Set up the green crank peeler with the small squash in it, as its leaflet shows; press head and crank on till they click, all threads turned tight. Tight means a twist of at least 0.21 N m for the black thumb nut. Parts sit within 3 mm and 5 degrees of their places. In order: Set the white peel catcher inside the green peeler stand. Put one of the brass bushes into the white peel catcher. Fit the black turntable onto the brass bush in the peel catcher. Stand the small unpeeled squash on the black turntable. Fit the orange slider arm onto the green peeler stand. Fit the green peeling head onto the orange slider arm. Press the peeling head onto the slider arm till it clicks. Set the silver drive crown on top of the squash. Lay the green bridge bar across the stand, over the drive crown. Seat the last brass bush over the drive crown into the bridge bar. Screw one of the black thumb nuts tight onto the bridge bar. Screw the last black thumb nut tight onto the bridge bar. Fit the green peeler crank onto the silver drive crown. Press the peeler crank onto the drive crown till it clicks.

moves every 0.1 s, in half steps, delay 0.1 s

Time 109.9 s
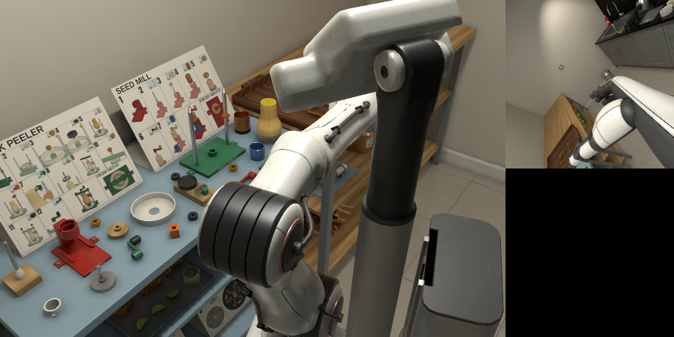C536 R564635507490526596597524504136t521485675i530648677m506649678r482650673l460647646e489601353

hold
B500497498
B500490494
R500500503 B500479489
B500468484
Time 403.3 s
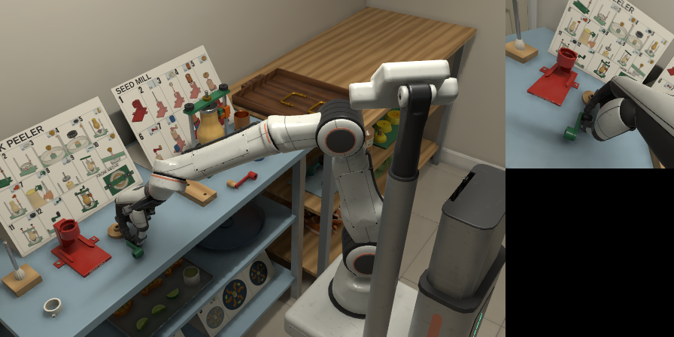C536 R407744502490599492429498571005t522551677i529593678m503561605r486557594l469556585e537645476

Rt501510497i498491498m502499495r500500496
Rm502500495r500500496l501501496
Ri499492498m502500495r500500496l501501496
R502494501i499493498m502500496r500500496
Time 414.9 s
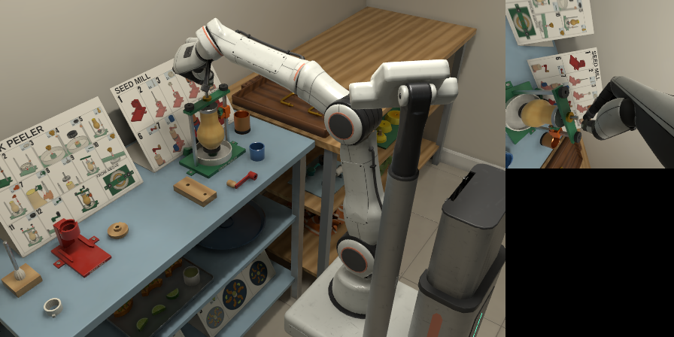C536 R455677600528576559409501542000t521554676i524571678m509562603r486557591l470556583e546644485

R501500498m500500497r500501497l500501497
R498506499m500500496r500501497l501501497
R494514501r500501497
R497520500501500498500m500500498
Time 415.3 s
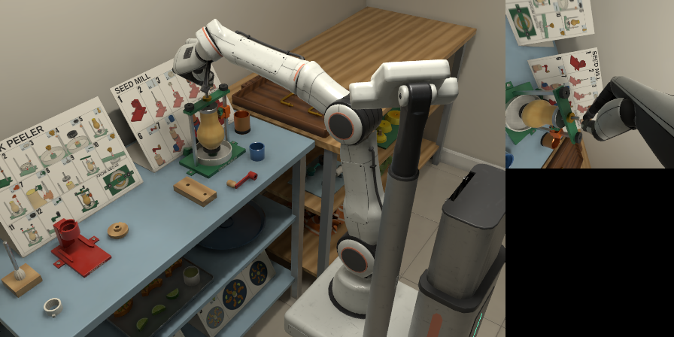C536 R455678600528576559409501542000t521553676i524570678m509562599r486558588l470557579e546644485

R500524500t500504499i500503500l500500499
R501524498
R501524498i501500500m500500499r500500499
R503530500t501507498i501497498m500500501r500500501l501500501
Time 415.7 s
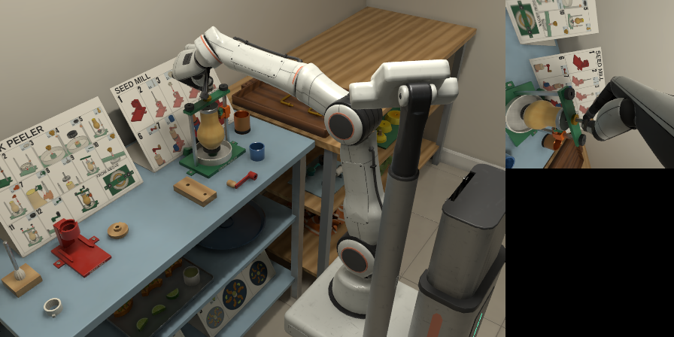C536 R454682600528575560409501541000t520554676i524571678m509562597r486558587l469557578e546644485

R504534501t503508498m500500502r500500502
R506530502t505509499i500494498m500500503l501499502
Rt508509499i501492497
Rt509510499i501491497
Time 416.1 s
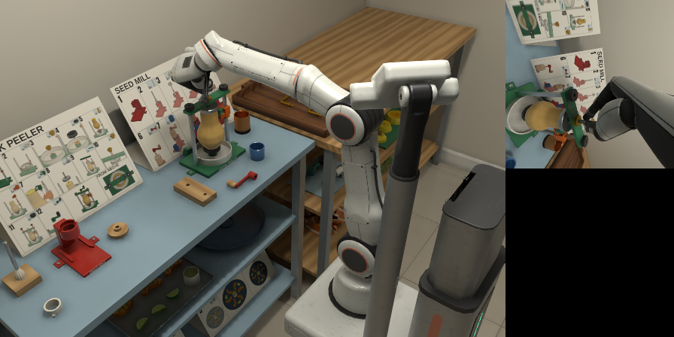C536 R454683599528575560409500541000t512555675i524572678m509562600r486558588l470556580e546644484

Rt510511498i502490496
R506524505t510512498i501489496
R506530505i501488496m500500499
R509534504t510509498i501488496r500500499l500501499
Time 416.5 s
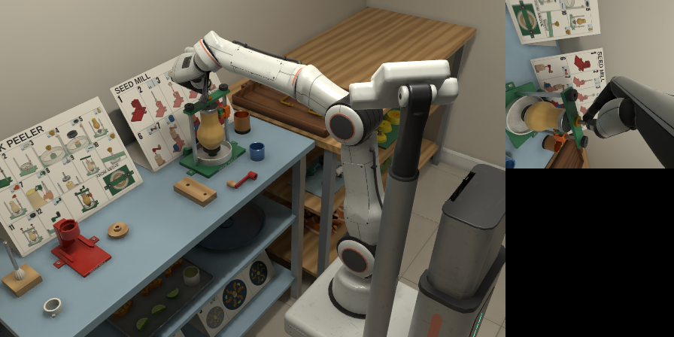C536 R453684600527575561409500541000t511566673i524569677m509562600r486558589l470556580e546644485

R512536501t512505499i502488495
R513530500t513503500i502487495m500500499
R513528500t513502501i502486494
Rt514502501i503485494
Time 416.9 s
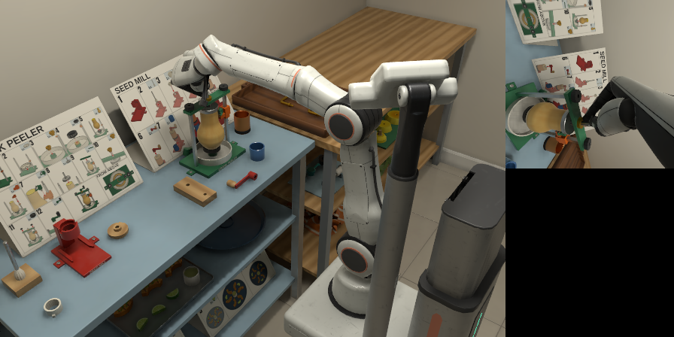C536 R453686600527575561409501541000t509572670i524568677m509563599r486558588l470557579e546644485

Rt513503501i503484494m500499499r500500499
Rt513504500i503484493l501500499
R514522501i502483493m500499498
R514512501t513505499i502482492r499501499
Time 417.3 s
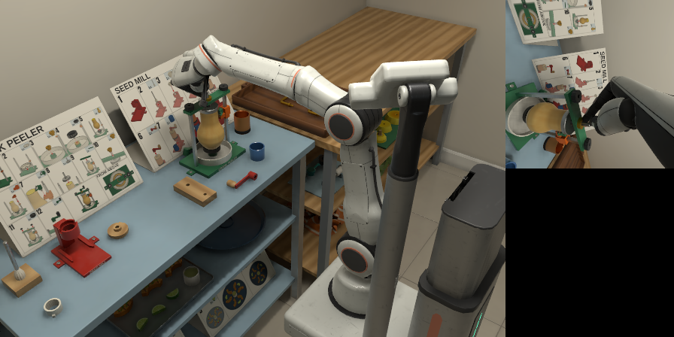C536 R452686600527575561409500541000t510573670i525567677m509563599r486558587l470557579e546644485

R513498500497502500500t513506499
R511478498t513507498i503480491m500499498l500500499
R508460496500502500500t511508497r500500499
R504448498t511510496i501479490m500500498
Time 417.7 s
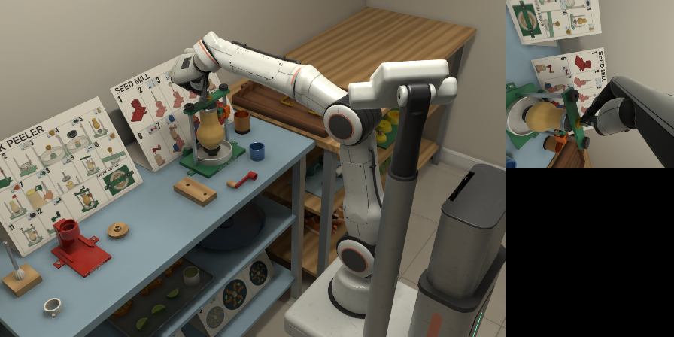C536 R453683599528575560409501541000t512571671i526565676m509563598r486559586l470557578e546644485

R497448500503506502500t512509497i502484492
R485466504502516507500t512501500i501495497m500499501r500500501l501500501
R476484505503524510500t510484504i497516503m500500503r500498504l500500502
R472498507503530512500t508473505i495526503m500502505r500499507l500500504
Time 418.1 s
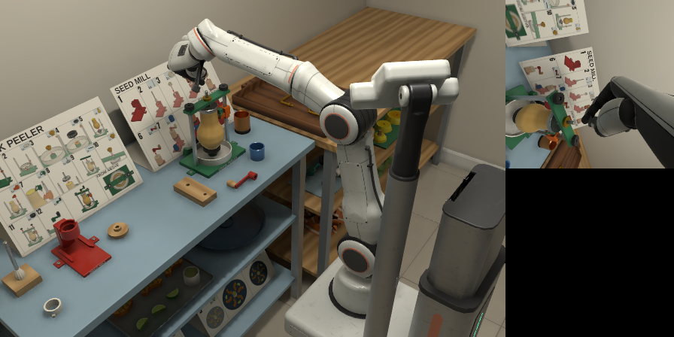C536 R450674600531576558414496551000t511568671i526563674m509562598r486558587l469557579e541645487

R475504506505532514500t508473506i496530504m500500508r500499507l500500504
R475506506505534514500i495528505r500500503
R475506506502534514500t505490502m500499502r500500502l500500502
R475506506502532514500m500499501l501499502
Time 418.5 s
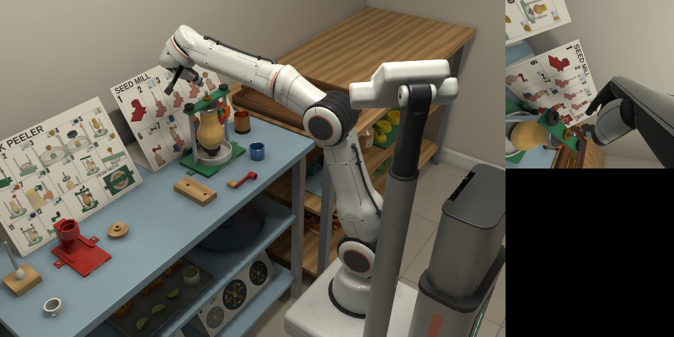C536 R445676601536578552428487569013t519543677i522591678m509562605r486557593l469557582e535647490

R475508506503532512500
R475512506505532514500
R476520509505534514500
R477530508504534511500
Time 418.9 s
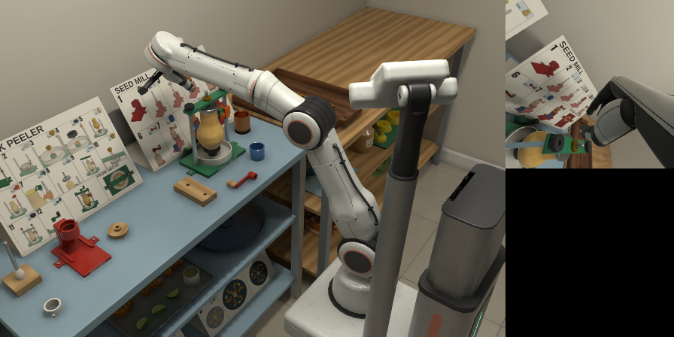C536 R439678602538581544450478584014t521541677i521591678m509562606r486557594l470556584e524653495

R477542510504532511500i500501501m499500500
R477560510506530509500
R480576510506530509500i501501500
R483590510507528508500
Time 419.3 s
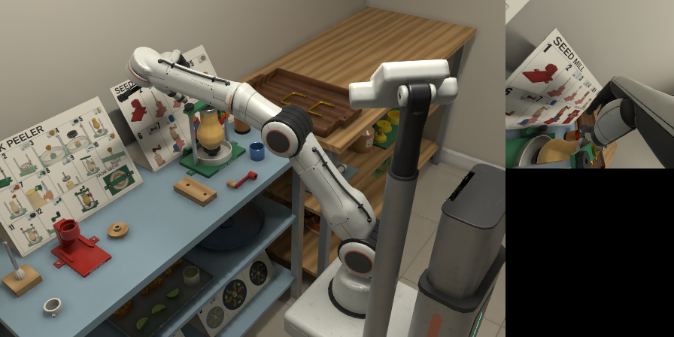C536 R434689604541584537474472592015t521541677i522592679m508562606r486557594l470556584e511661501

R487596510508526506500
R488594509508524506500
R488582509506520505500
R492558507505514504500
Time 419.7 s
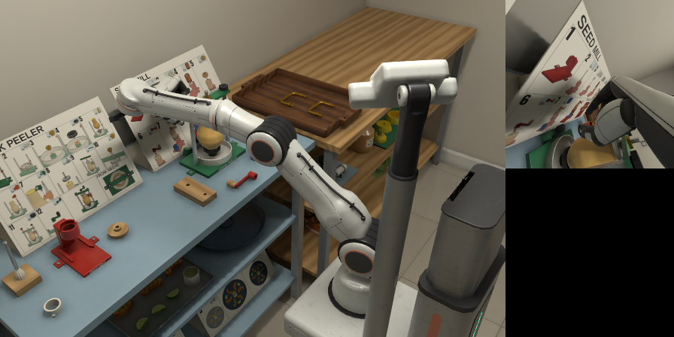C536 R430712606543584533496465594015t521541677i523592678m508562606r486557594l470556584e501672505

R498536503503510502500
R500512500m499500499
hold
hold
